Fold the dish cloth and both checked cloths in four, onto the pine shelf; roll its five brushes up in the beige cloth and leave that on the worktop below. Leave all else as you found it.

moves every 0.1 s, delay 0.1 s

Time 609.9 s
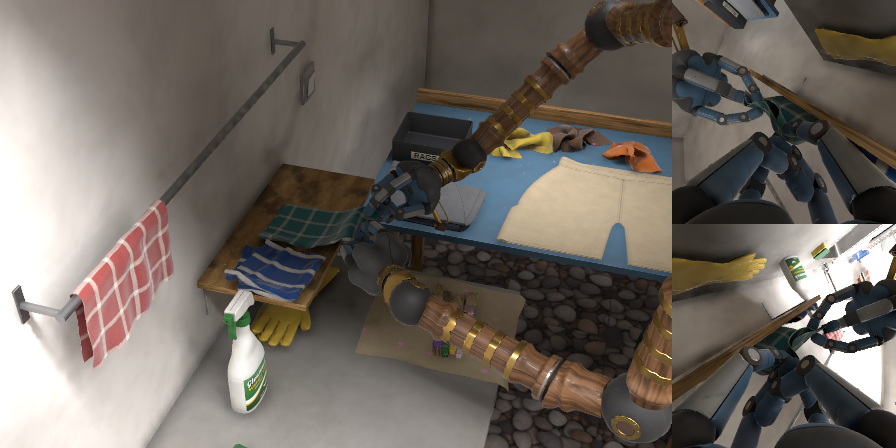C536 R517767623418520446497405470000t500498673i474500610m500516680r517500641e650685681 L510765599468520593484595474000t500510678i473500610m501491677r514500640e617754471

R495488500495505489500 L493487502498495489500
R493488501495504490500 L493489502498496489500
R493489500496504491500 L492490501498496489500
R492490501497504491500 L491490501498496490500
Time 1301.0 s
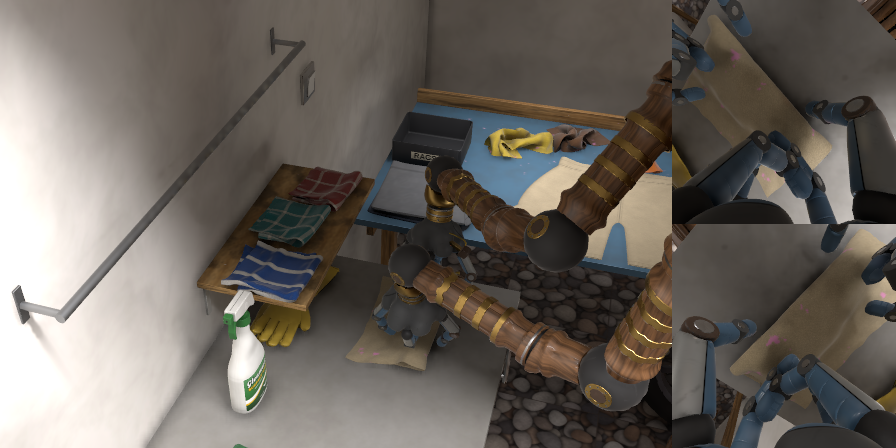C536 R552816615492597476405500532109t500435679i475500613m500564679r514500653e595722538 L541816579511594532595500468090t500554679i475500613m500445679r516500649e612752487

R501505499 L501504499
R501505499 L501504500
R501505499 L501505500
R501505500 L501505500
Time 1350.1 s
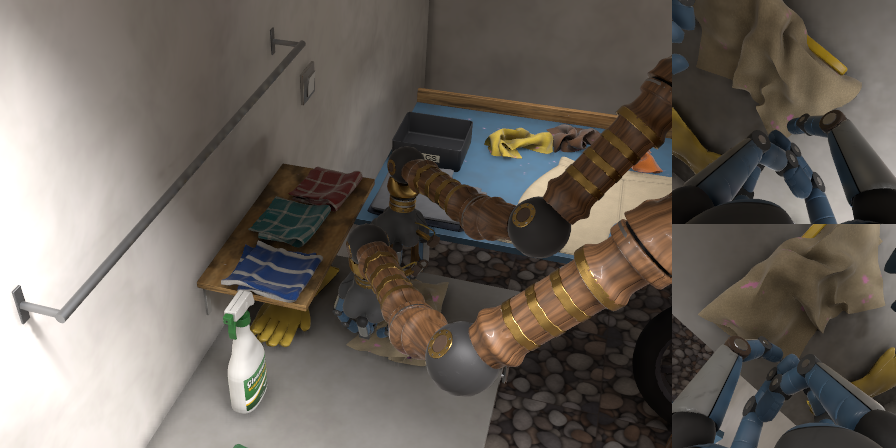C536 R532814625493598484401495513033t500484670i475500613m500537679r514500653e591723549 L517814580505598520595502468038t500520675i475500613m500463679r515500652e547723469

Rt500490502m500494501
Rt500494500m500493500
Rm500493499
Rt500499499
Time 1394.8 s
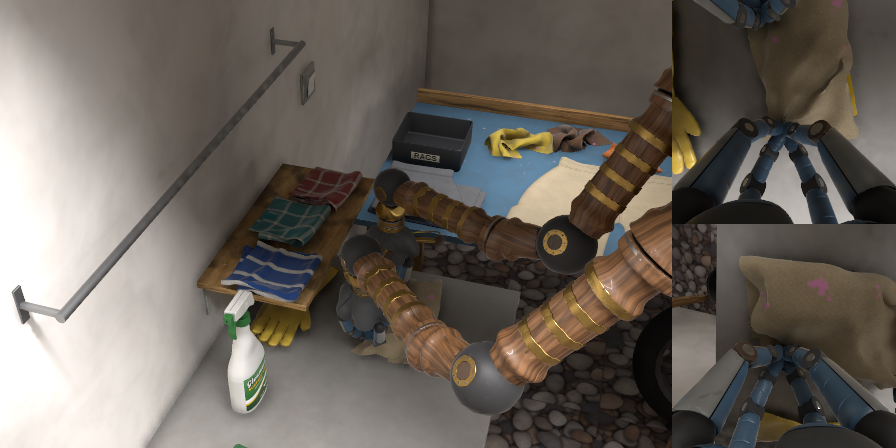C536 R529820623500600500425500434001t500487678i507498680m498508680r491497677e606736553 L517815579509596526593482532000t500510678i513500678m502494676r491500678e557732468

R504492501498501501500t500500501i496502501m502496500r499503502
R502495501t500503501i494502500m502493499r502503502
R501498500
Rt500507499i494501497m502492497r505502499
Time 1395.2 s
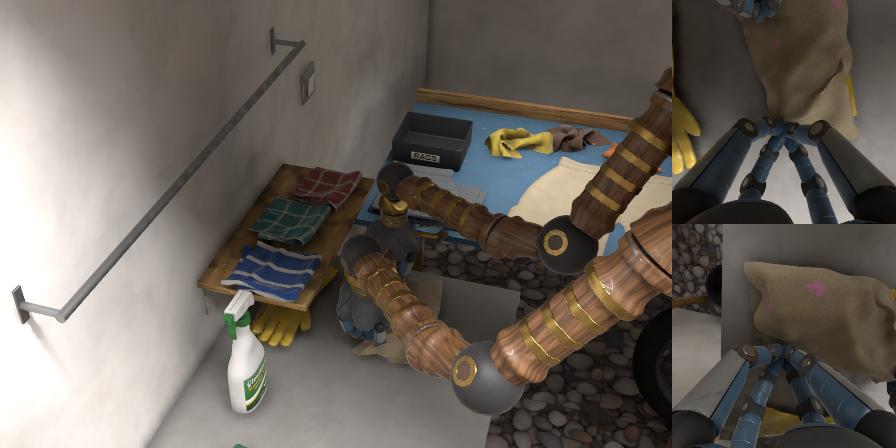C536 R529818624499600498424498435006t500486681i509499683m499511684r489498680e606736553 L518815579509596526593482532000t500510678i513500678m502494676r491500678e557732467

R501499500t500506497i494501494m501492493r505502497
R502498500t500508496i492501493m501490492r508502496
R503496500r508501496
R505494499i492499494
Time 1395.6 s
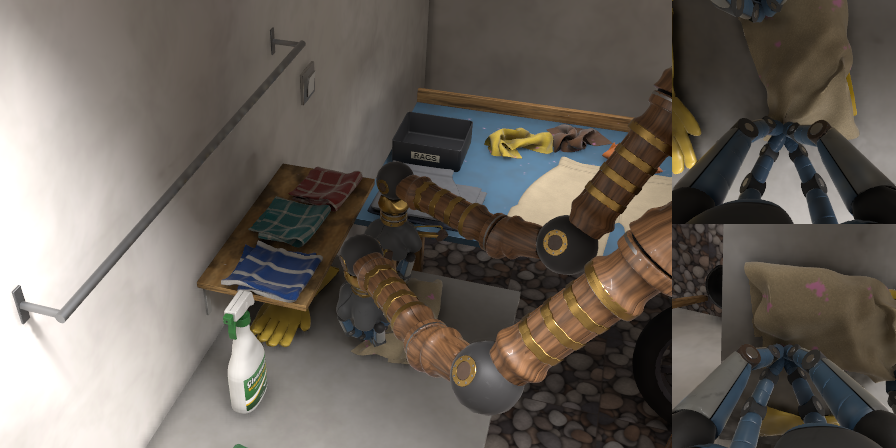C536 R530817624499600498424498435004t500488680i509500681m499512682r490499680e606736553 L517815579509596526593482532000t500510678i513500678m502494676r491500678e557732467

R505493499501499499500t500506497i492499495m500490494
R505493500
R505493500
R505493500m501490494r507501496
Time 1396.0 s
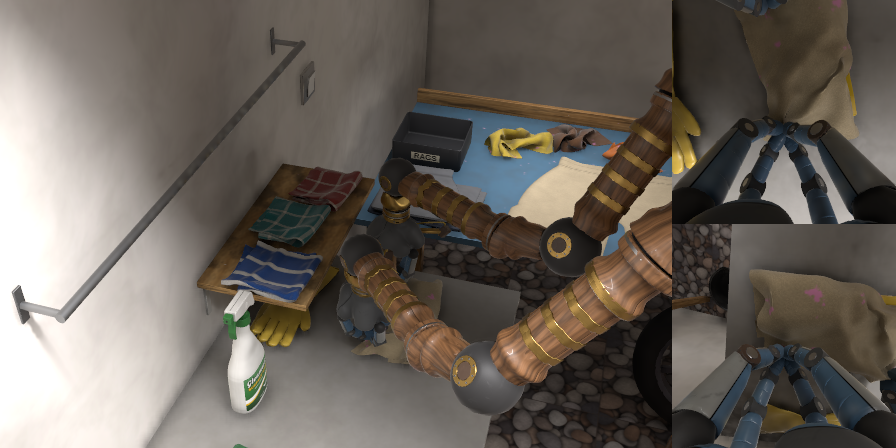C536 R531814624500600499425499434004t500488680i510500681m499512681r490499680e607736552 L518815579509596526593482532000t500510678i513500678m502494676r491500678e557732467

R504494500501500500500
R503497499t500505496i492498495
R502499499m501491495r506501496
Rt500505497
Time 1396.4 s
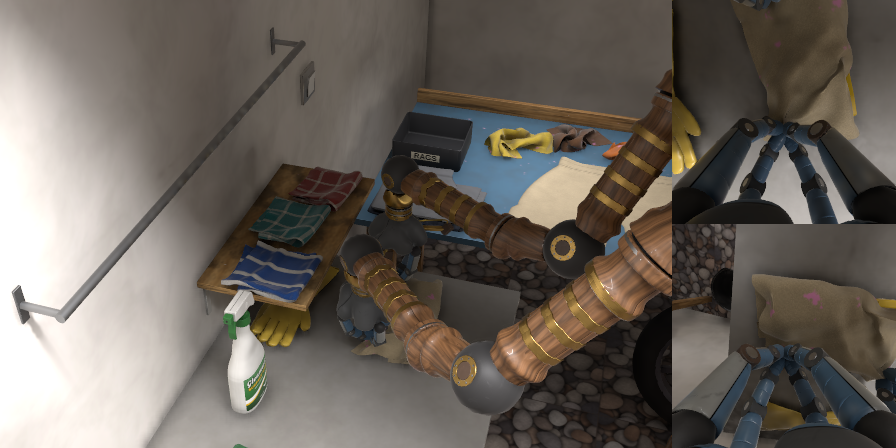C536 R532813624499600500425500434004t500488680i510500681m499512681r490500680e609737551 L518815579509596526593482532000t500510678i513500678m502494676r491500678e557732468

Ri493498496
hold
Rt500501498i498498497m501496496r501501498
Rt500490500i510498499m501509499r489501500
Rt500481499i524498501m501523501r478500500
Rt500483500i524499500m501521499r477501500
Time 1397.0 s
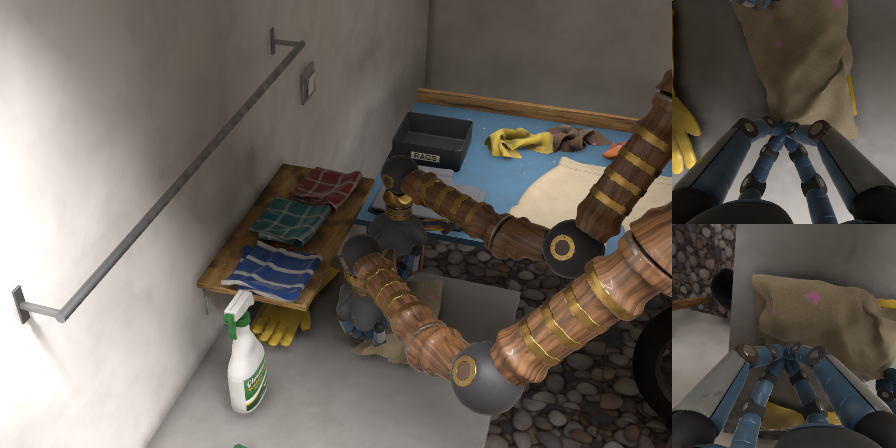C536 R532813624500600500425500434006t500487679i510500680m499512680r489499679e608737551 L518815579509596526593482532000t500510678i513500678m502494676r491500678e557732468

Rt500487500i517500500m500517500
Rt500494500m500507499r492500501
Ri502501500
hold
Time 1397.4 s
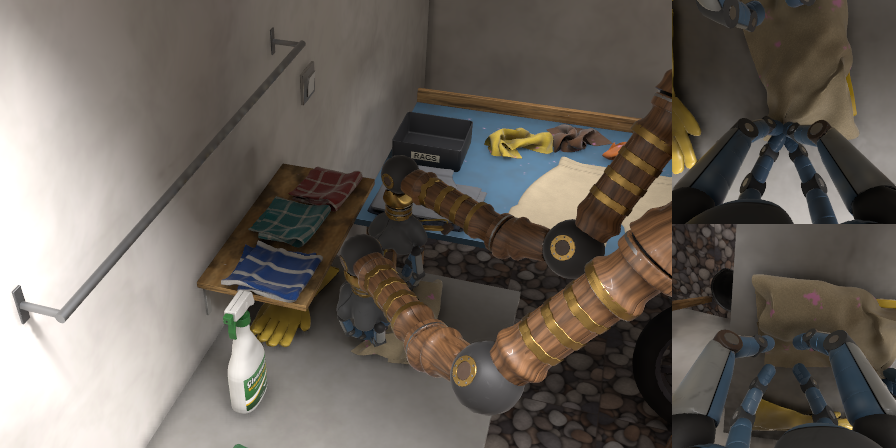C536 R532813624500600500425500434047t500467679i533498679m500534679r466500679e608737551 L518815579509596526593482532000t500510678i513500678m502494676r491500678e557732467

Rt500501500i500501500m500499500r501500500
Rt500501500
Ri499501500
hold
Rr501500500
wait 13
R500499500500501500500
R499500500500503500500
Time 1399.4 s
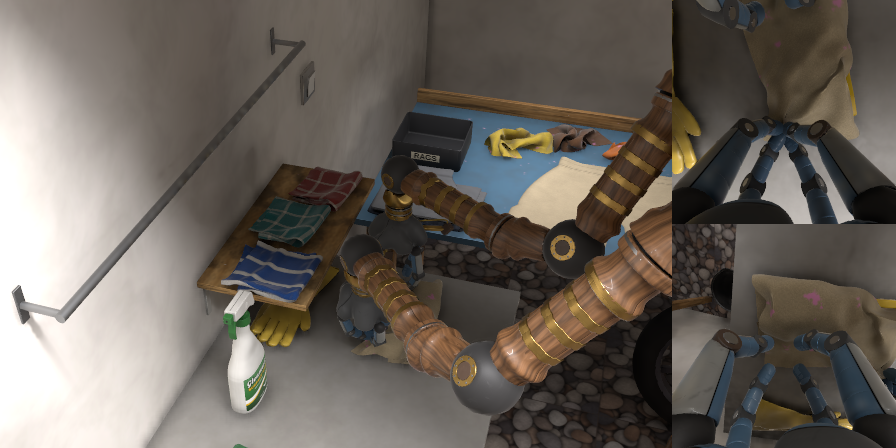C536 R532813624500600500425500434047t500467679i533500679m500533679r467500679e608737551 L518815579509596526593482532000t500510678i513500678m502494676r491500678e557732467

R499501500500504500500
R498503499500504500500
R498503499500504500500
R498503500500504500500
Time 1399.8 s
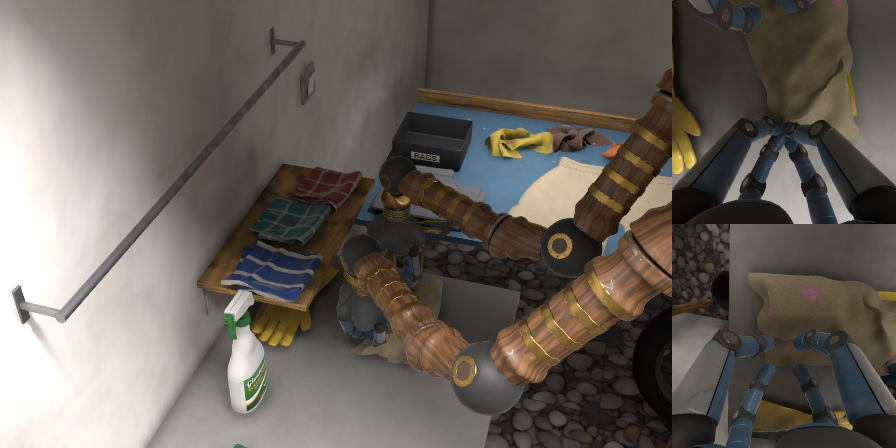C536 R531814624500600500421500438047t500467679i533500679m500533679r467500679e607736551 L518815579509596526593482532000t500510678i513500678m502494676r491500678e557732467

R498504501500503500500
R498504500500503500500
R499504500500503500500
R499504500500503500500
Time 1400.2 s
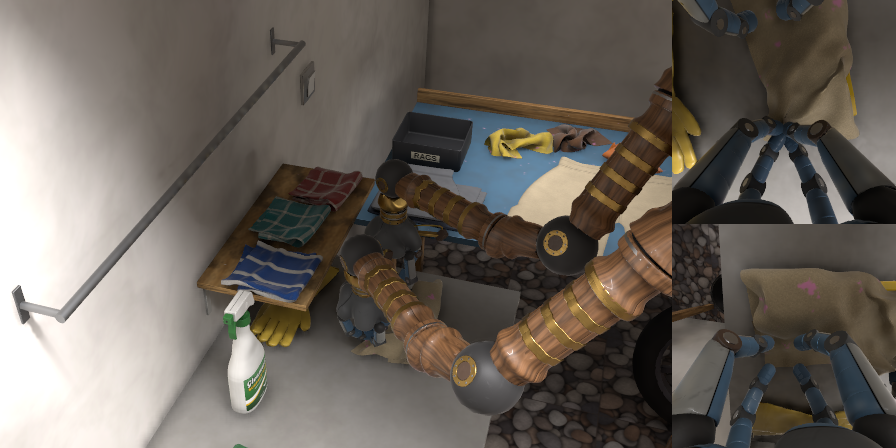C536 R530816624500600500418500443047t500467679i533500679m500533679r467500679e605735552 L518815579509596526593482532000t500510678i513500678m502494676r491500678e557732467

R498504500
R498504500
R499504500e494496501
R499504500
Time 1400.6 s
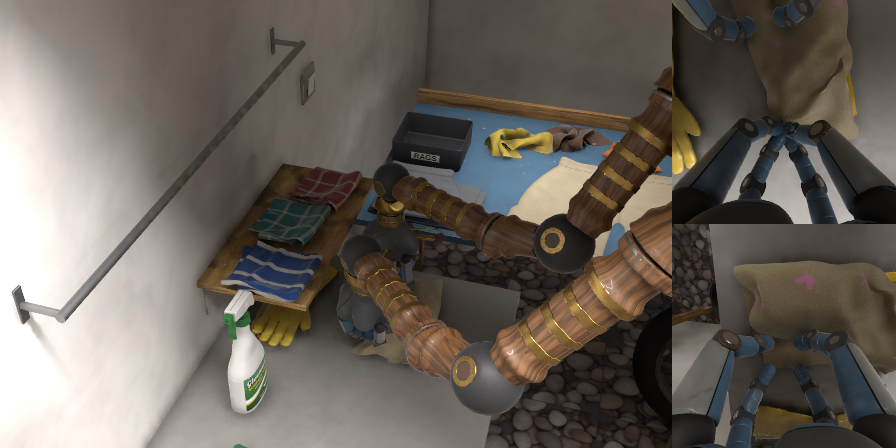C536 R529818624501600500416500445047t500467679i533500679m500533679r467500679e604735553 L518815579509596526593482532000t500510678i513500678m502494676r491500678e557732467

R499504499
R499504500
R499504500
R499504500
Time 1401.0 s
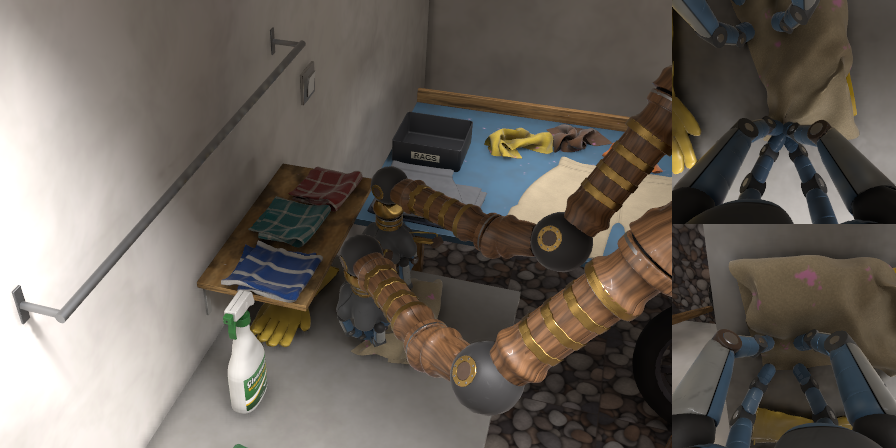C536 R528820624501600500416500445047t500467679i533500679m500533679r467500679e603734553 L518815579509596526593482532000t500510678i513500678m502494676r491500678e557732467

hold
hold
hold
hold
hold
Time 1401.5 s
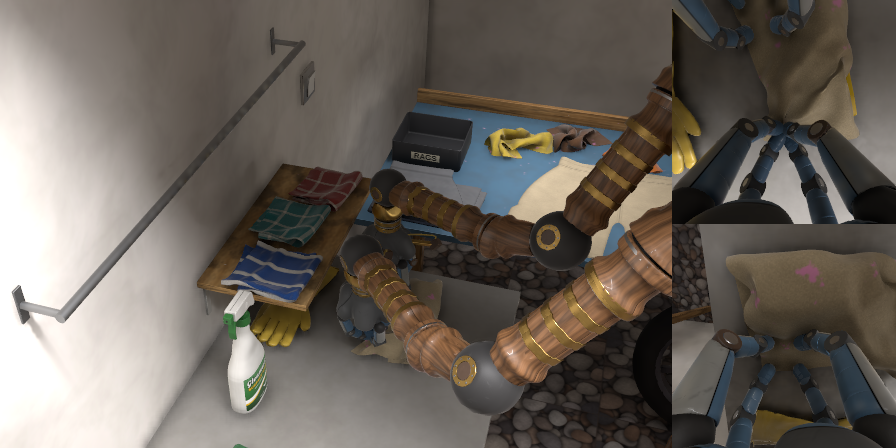C536 R527821624500600500417500445047t500467679i533500679m500533679r467500679e603734553 L518815579509596526593482532000t500510678i513500678m502494676r491500678e557732467

R501500500
hold
R501501500
hold
hold
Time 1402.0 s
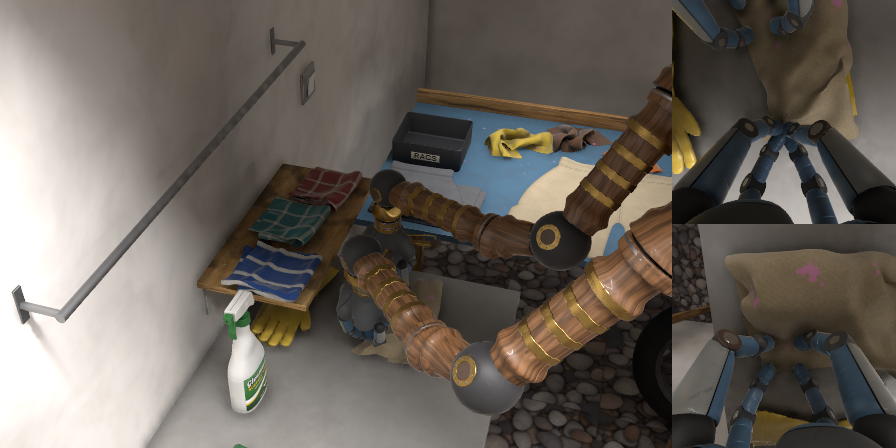C536 R527822624500600500417500445046t500467679i533500679m500533679r467500679e603734554 L518815579509596526593482532000t500510678i513500678m502494676r491500678e557732467

Rm499500500
R502501500
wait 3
Rr499500500
Rt500505500i494500500m500495500r505500500
hold
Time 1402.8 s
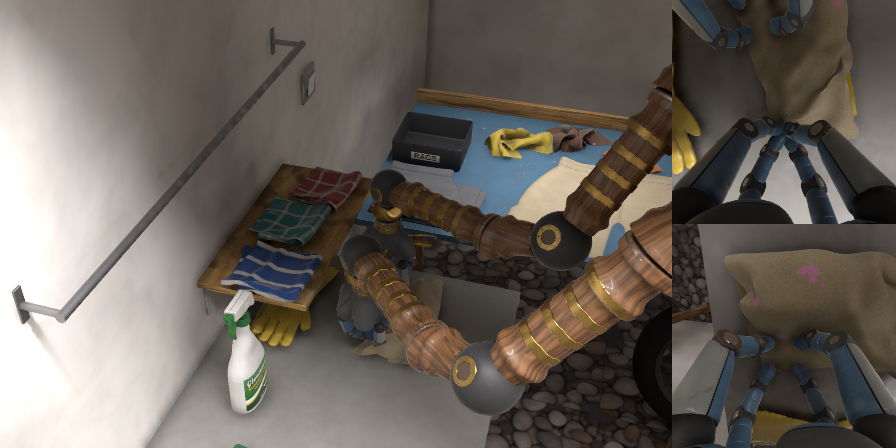C536 R527822624500600500417500445046t500467679i533500679m500533679r467500679e603734554 L518815579509596526593482532000t500510678i513500678m502494676r491500678e557732467

Rt500505500m500495500r505500500
R501501499t500505500i494500500m500495500r505500500
Rt500505500i494500500m500495500r505500500
Rt500505500i494500500m500495500r505500500
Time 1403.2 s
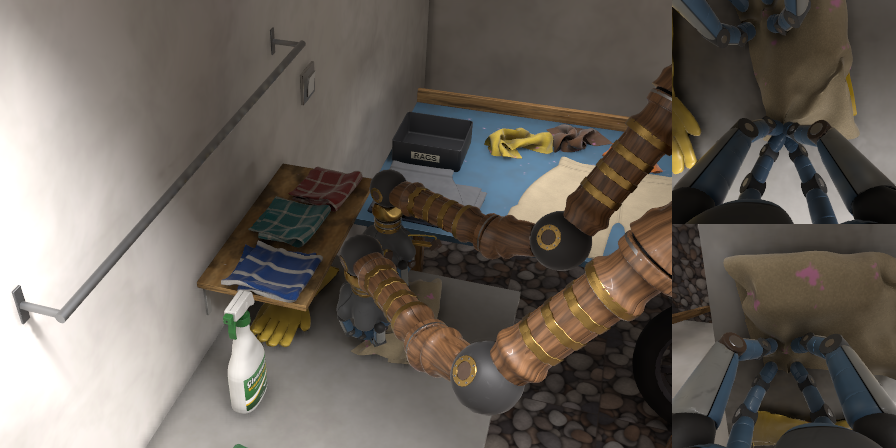C536 R527822624500600500416500445033t500474679i526500679m500526679r474500679e603734554 L518815579509596526593482532000t500510678i513500678m502494676r491500678e557732468

Rt500505500i494500499m500495500r505500500
Rt500505500i494500499m500495500r505500500
Rt500505500i494500499m500495500r505500500
Rt500505500i494500500m500495500r505500500
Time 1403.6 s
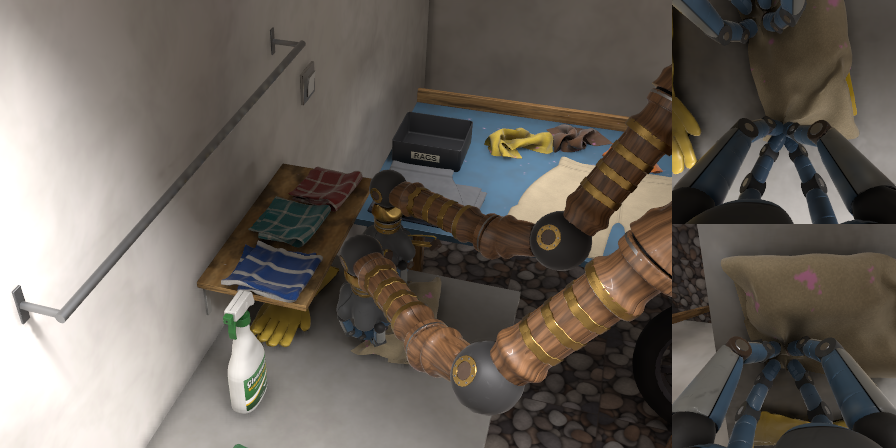C536 R527822624500600500417500445021t500480679i520500679m500521679r480500679e603734554 L518815579509596526593482532000t500510678i513500678m502494676r491500678e557732468

Rt500505500i495500500m500495500r505500500
R502502500t500505500i494500500m500495500r505500500
Rt500505500i493500499m500495500r505500500
R502501500t500505500i493500499m500495500r505500500
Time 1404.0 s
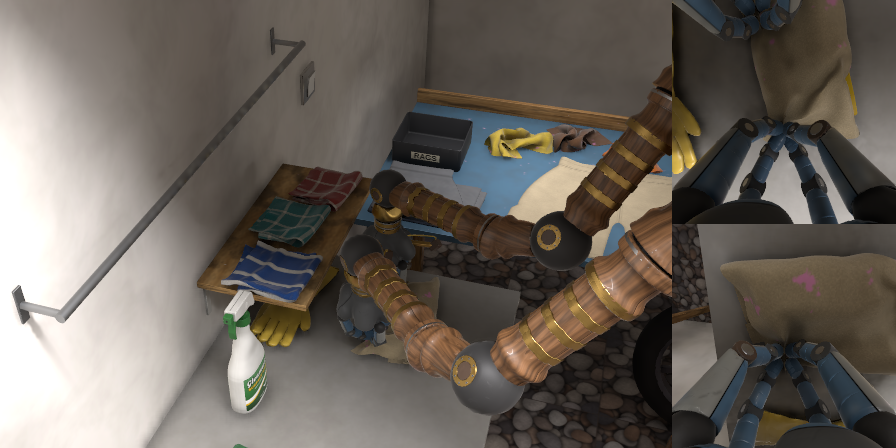C536 R527822624500600500417500445010t500486679i515500680m500515679r485500679e603734554 L518815579509596526593482532000t500510678i513500678m502494676r491500678e557732468

Rt500506500i493499499m500494500r506499500
R501502501t500502499i496499498m500493499r502499499
Rt500507496i490499495m500491496r508499496
R502502500t500518490i475500485m500477486r523499486
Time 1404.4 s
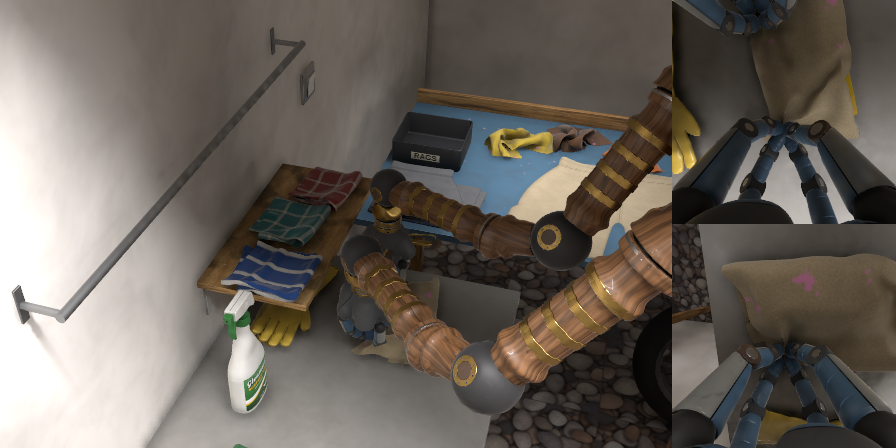C536 R527821624500600500417500445008t500487681i514500682m500514681r486501681e603734554 L518815579509596526593482532000t500510678i513500678m502494676r491500678e557732468

Rt500526484i464500476m500467476r534500477
Rt500529482i460500471m500463472r538500473
Rt500528481r538499472
hold
hold
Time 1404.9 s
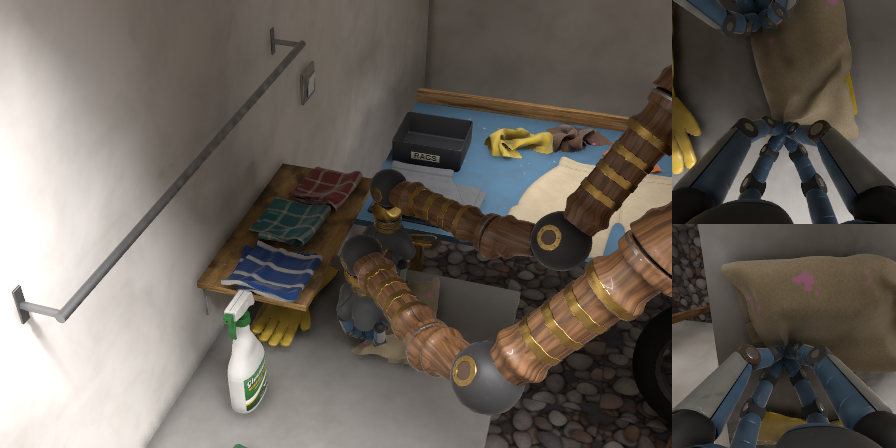C536 R527821624500600500417500445004t500488680i513500681m500512680r487501680e603734553 L518815579509596526593482532000t500510678i513500678m502494676r491500678e557732468

hold
hold
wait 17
R502498501
R503496501
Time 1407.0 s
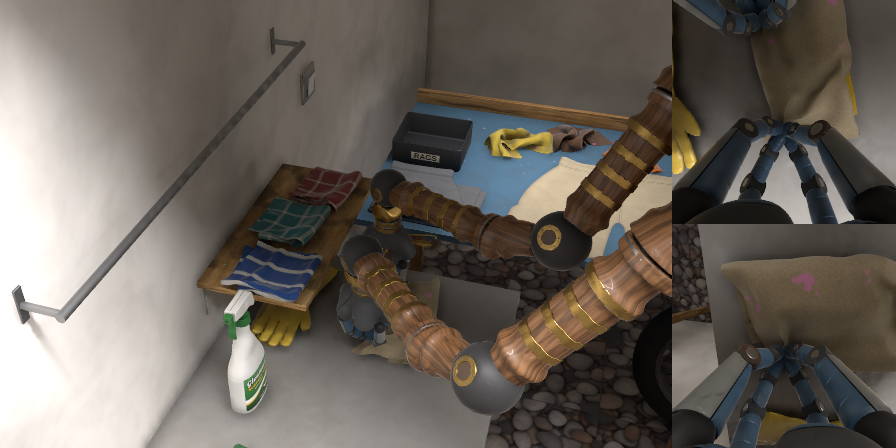C536 R527821624500600500417500445004t500488680i513500681m500512680r487501680e603734553 L518815579509596526593482532000t500510678i513500678m502494676r491500678e557732468

R504494501500501501500
R505493501
R505492501498500502500
R505492501497500502500
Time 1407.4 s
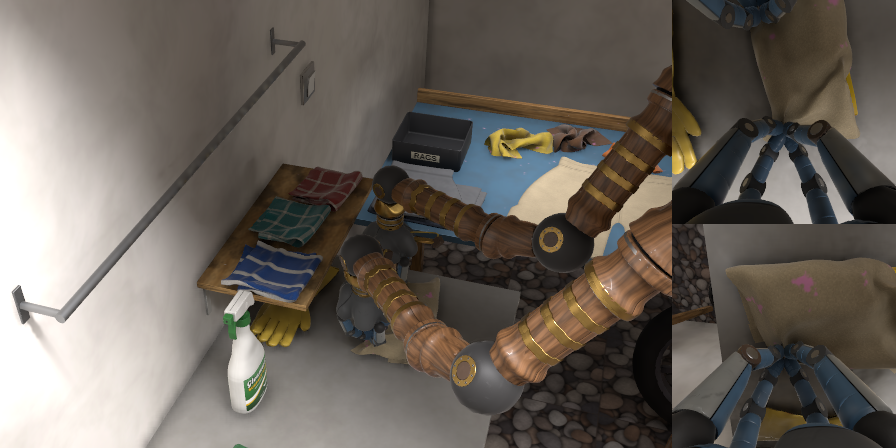C536 R528819624500600500416500446004t500488680i512500680m499512680r487501680e604734552 L517815579509596526593482532000t500510678i513500678m502494676r491500678e557732468

R506493501497500502500
R506494502497500503500
R506495501497500502500r537499473
R505496500497500502500
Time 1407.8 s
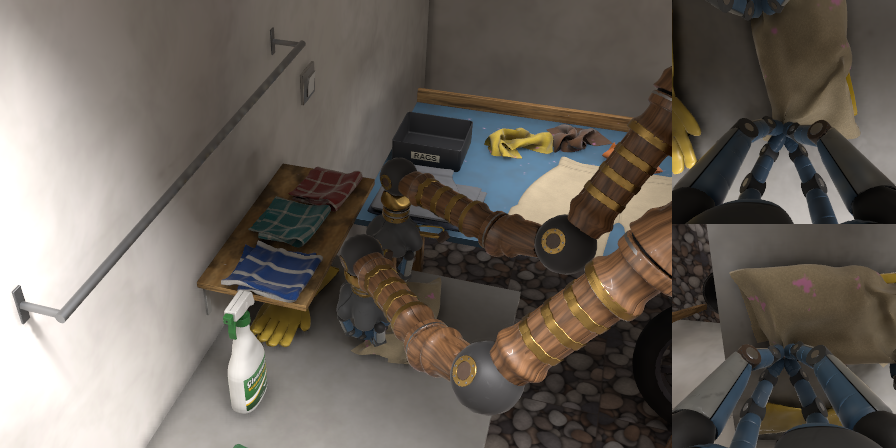C536 R530816624496600495416494446004t500488680i512500680m499512680r487501680e605735552 L518815579509596526593482532000t500510678i513500678m502494676r491500678e557732468

R504498500497500502500
R504498501
hold
R502499500
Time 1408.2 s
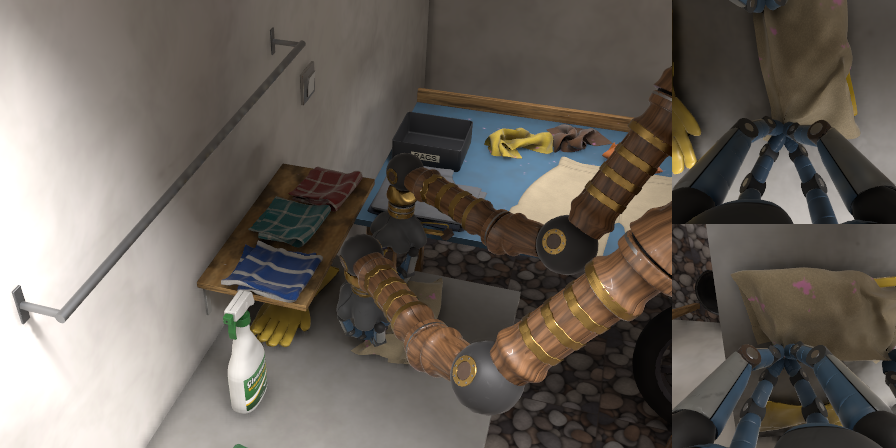C536 R531815624493599492416490446004t500489680i512500680m499512680r487501680e606735552 L518815579509596526593482532000t500510678i513500678m502494676r491500678e557732467

Rt500527482
hold
hold
hold
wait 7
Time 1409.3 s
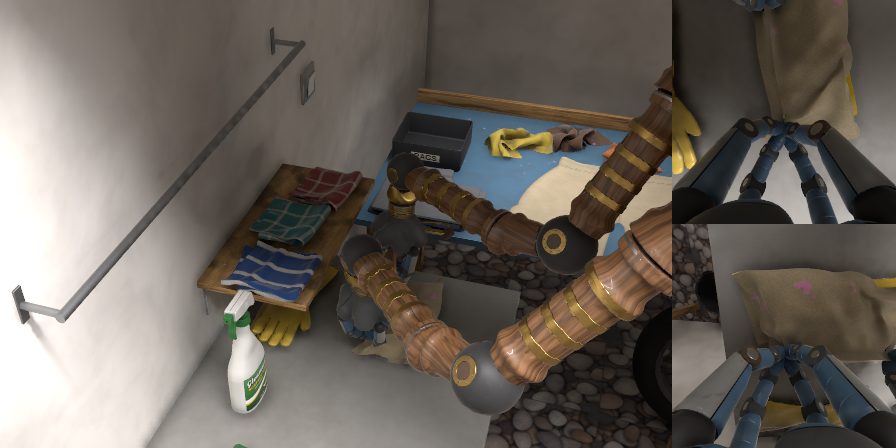C536 R531815625493599492416490446002t500490680i512500680m499512680r491498678e606735552 L518815579509596526593482532000t500510678i513500678m502494676r491500678e557732468

R503496500 L502496499
R504493499499501500500 L503492499
R504491499 L504491500
R505489500499501501500e495496498 L504491500
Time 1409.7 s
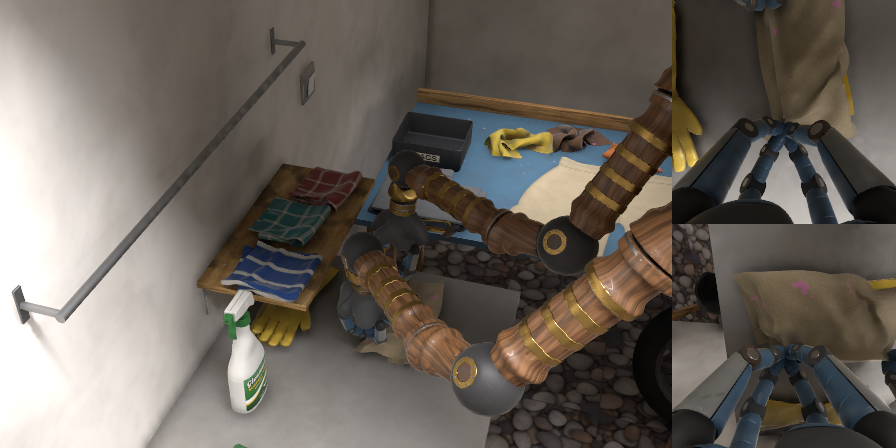C536 R532813624493599491416489447003t500489680i512500680m499512680r491499678e606735552 L518813579509596526593482532000t500510678i513500678m502494676r491500678e557732467

R506488500 L505490499
R506489499499501500500 L506489499
R507488499498501500500 L507489499
R508487499498501500500 L508488499
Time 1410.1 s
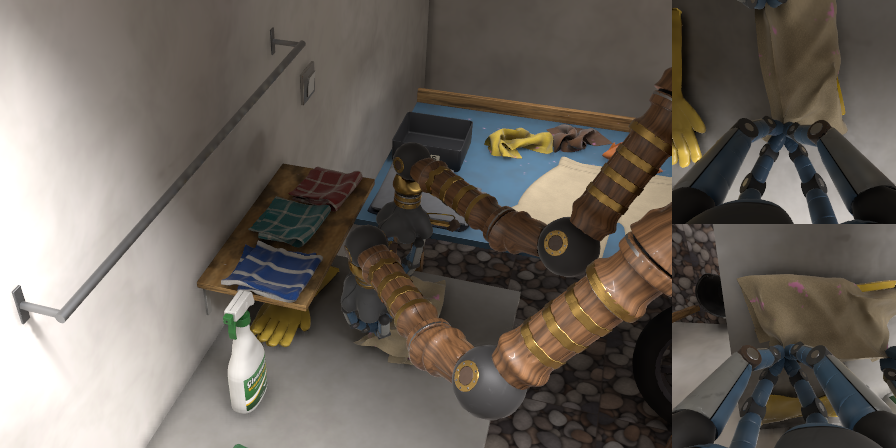C536 R534809624492599490416488448003t500489680i512500680m499512680r490499678e606735550 L520809578509596526593482532000t500510678i513500678m502494676r491500678e557732466

R509488499499501500500 L509488498
R510488498 L510488498
R511488498 L511488498
R513487497 L513487497e499499496
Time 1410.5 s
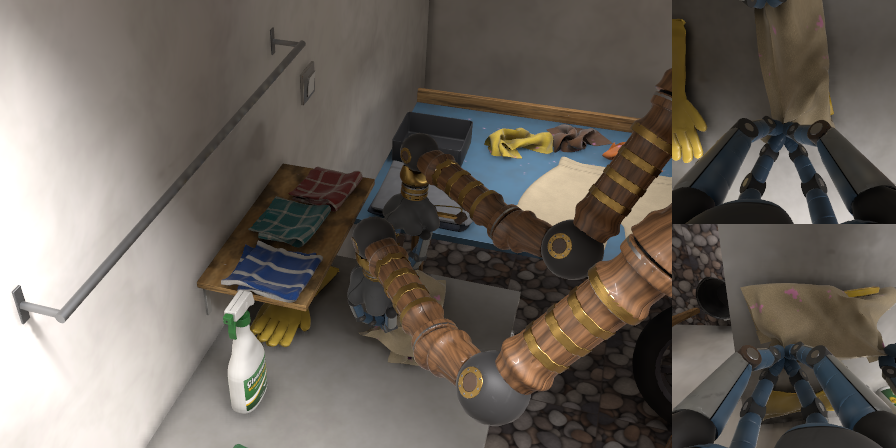C536 R538803623492599489415487449003t500489680i512500680m499512680r490499678e607735549 L524803578509596526593482532000t500510678i513500678m502494676r491500678e558733464

R515487497 L514487497e499500495
R516488496e503500494 L515488496e502502496
R517490496 L517489496e504503496
R517491495 L517490496
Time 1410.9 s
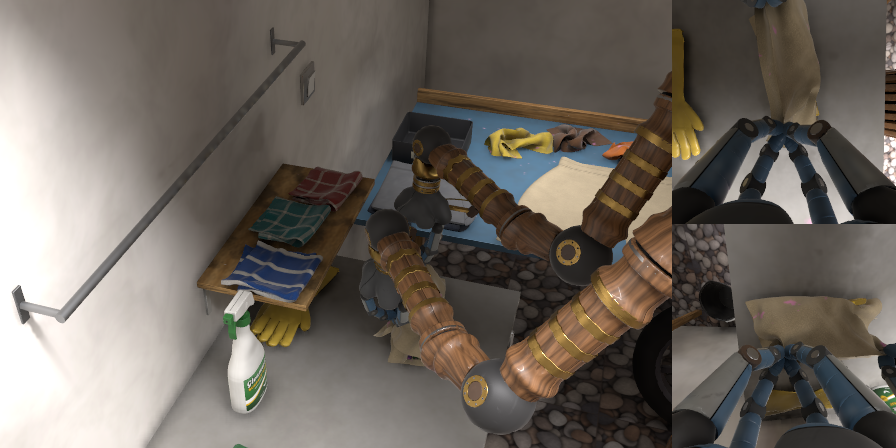C536 R544797622491599489415487449003t500489680i512500680m499512680r490499678e610736546 L530798576509596526593482532000t500510678i513500678m502494676r491500678e560734461

R518493496 L518493496
R519494496 L519495496
R519496495 L519496496
R520497495 L519496495
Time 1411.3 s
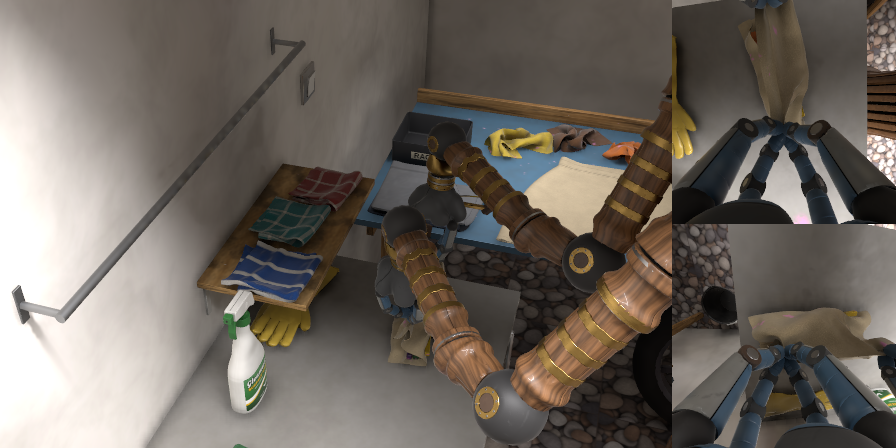C536 R552794620492599489415487449003t500489680i512500680m499512680r490499678e616738543 L537795575509596526593482532000t500510678i513500678m502494676r491500678e564737458

R520497495e508501494 L520497495e507504495
R520497495 L519497495e506503495
R519498494 L520498495e508504496
R519499495 L519498495
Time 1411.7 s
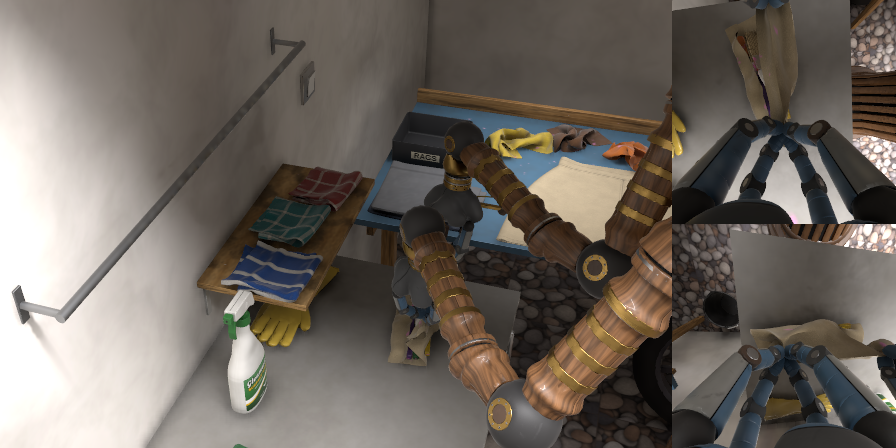C536 R560793617491599489415487449003t500489680i512500680m499512680r490499678e621739539 L545794572509596526593482532000t500510678i513500678m502494676r491500678e569739455

R518500495 L518499495
R517501495 L517501495
R516502495 L516502495
R515503495 L514504495
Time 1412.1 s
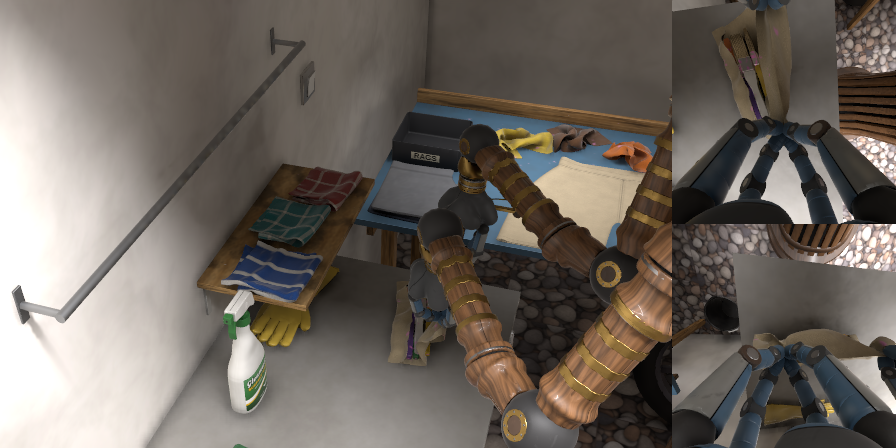C536 R567794615492599489415487449003t500489680i512500680m499512680r490499678e626740535 L552794570509596526593482532000t500510678i513500678m502494676r491500678e574742453

R514505495 L514505495
R513505496 L514505496e505502495
R512505496 L512505496
R512506496 L511505496
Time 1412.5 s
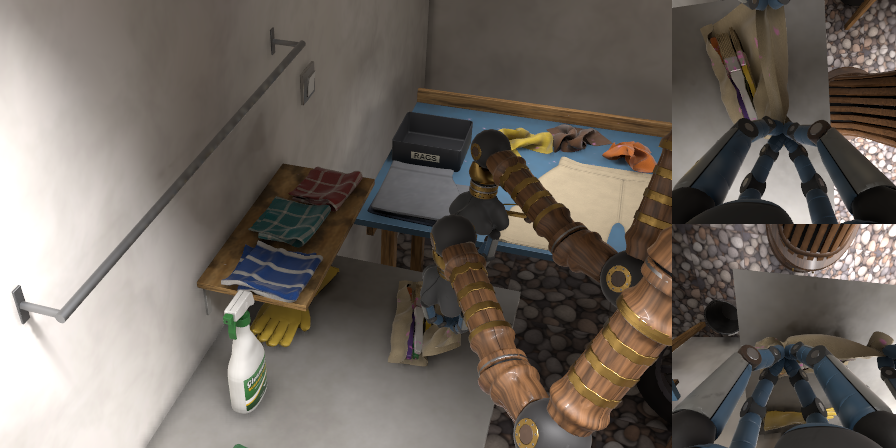C536 R573796613492599488415487449003t500489680i512500680m499512680r490499678e630739532 L559796568509596526593482532000t500510678i513500678m502494676r491500678e578744450

R511506497 L511505497
R510505497 L510505497
R509505498 L509505498
R508504498 L507504498
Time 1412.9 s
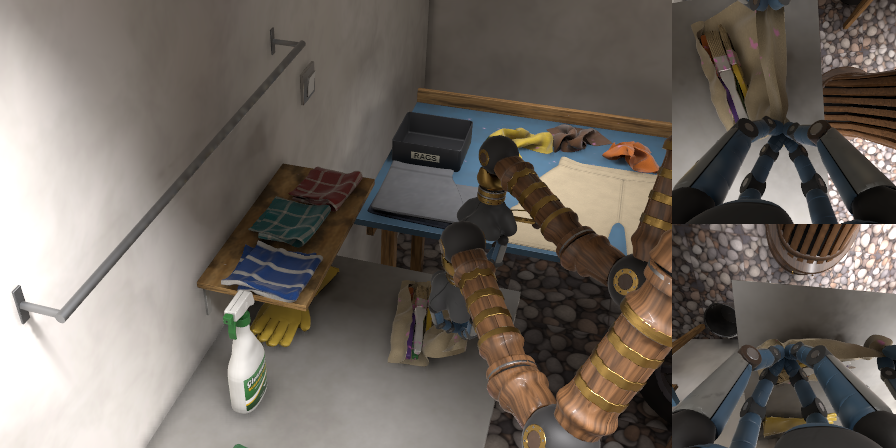C536 R577798611492599488415487449003t500489680i512500680m499512680r490499678e632739529 L562799567509596526593482532000t500510678i513500678m502494676r491500678e581745448

R505502499 L505502498
hold
L501500500
hold
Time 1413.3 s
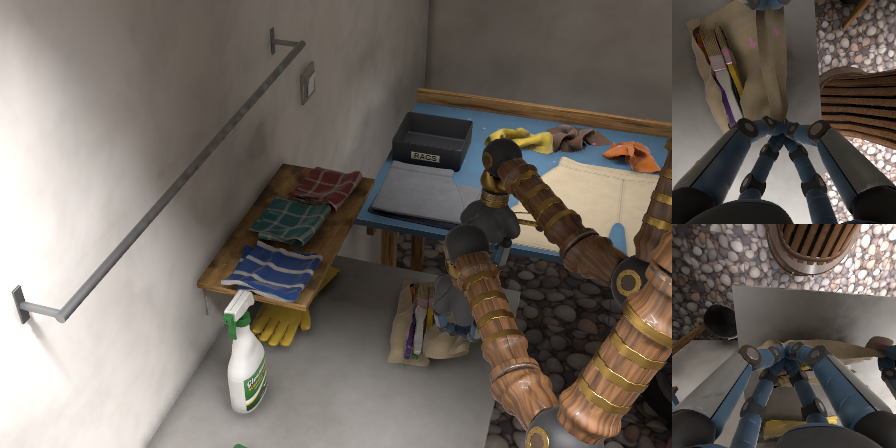C536 R579800611492599488415487449003t500489680i512500680m499512680r490499678e633739528 L564800566509596526593482532000t500510678i513500678m502494676r491500678e582745447

hold
hold
hold
hold
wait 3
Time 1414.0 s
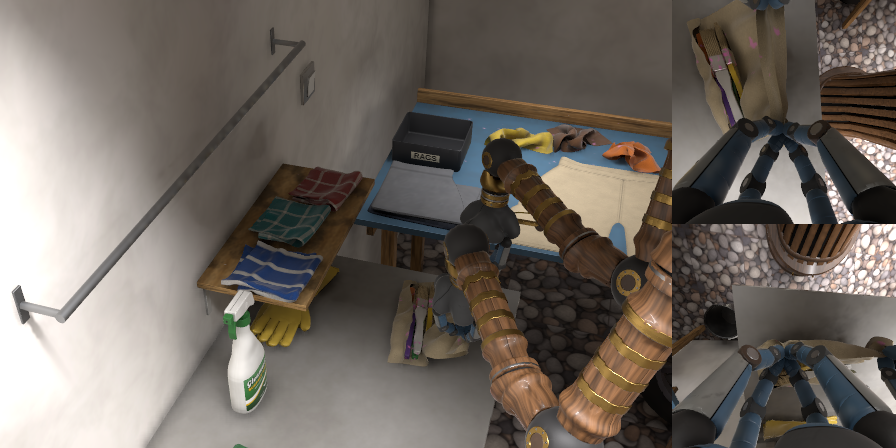C536 R579800611492599488415487449003t500489680i512500680m499512680r490499678e633739528 L564800566509596526593482532000t500510678i513500678m502494676r491500678e582745448

hold
hold
hold
hold
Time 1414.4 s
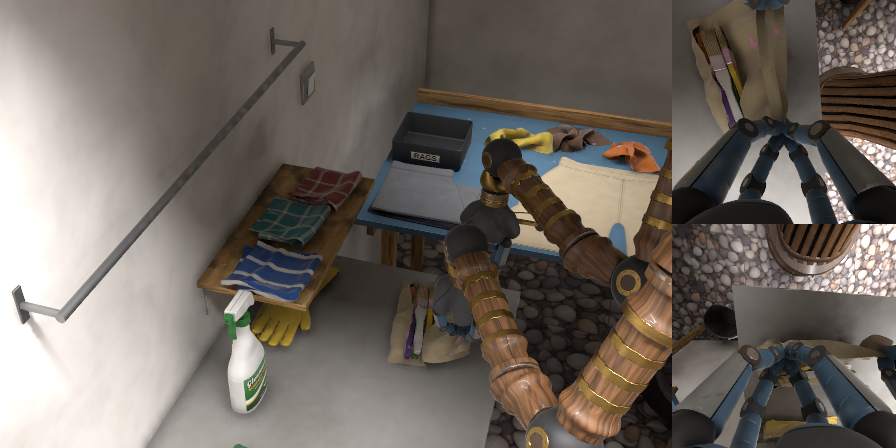C536 R579800611492599488415487449003t500489680i512500680m499512680r490499678e633739528 L564800566509596526593482532000t500510678i513500678m502494676r491500678e582745448

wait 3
R503502499 L503502499
R505505499 L505505499
R507506498 L506506498
R508507497499500499500 L508506498
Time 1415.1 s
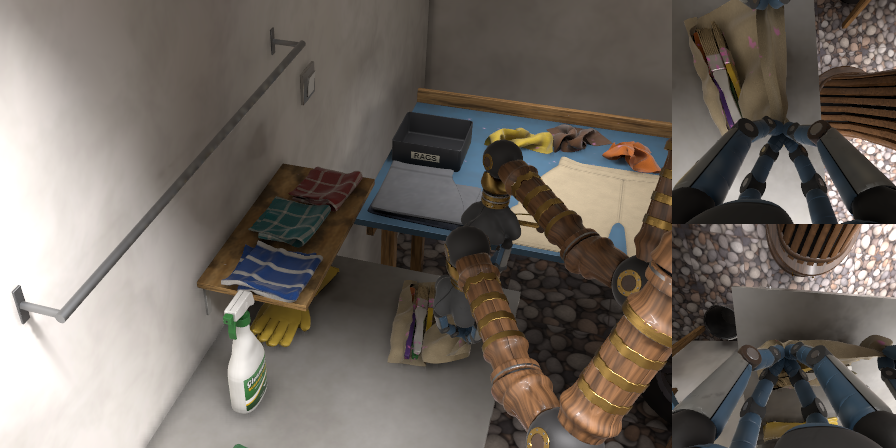C536 R579801611492599488415487449003t500489680i512500680m499512680r490499678e634739527 L565801566509596526593482532000t500510678i513500678m502494676r491500678e583746447

R509509497 L509508498
R509510498500500499500 L509509497
R510510497e494494492 L510509497
R511510497500500499500e487489489 L511509497
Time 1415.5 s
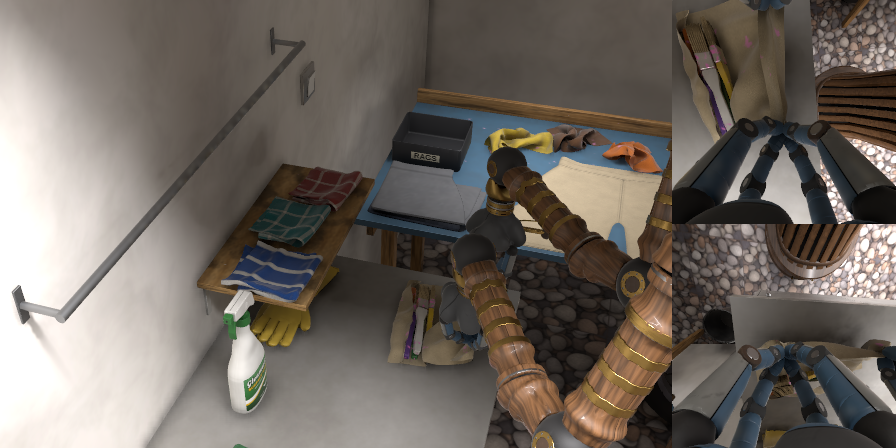C536 R583805610493599488415488449003t500489680i512500680m499512680r490499678e635738526 L568805565509596526593482532000t500510678i513500678m502494676r491500678e584746445

R512510497e492492492 L512510496
R512510496500500499500 L512510496
R513511496 L513510496
R513510496500500499500 L514510496
